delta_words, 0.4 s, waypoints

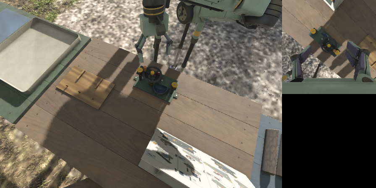R 44 417 360, 7 96 -29, -97 0 -24, 100. Base. Camera 1496, -2 91 41, 100 2 0

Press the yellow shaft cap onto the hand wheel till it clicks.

done
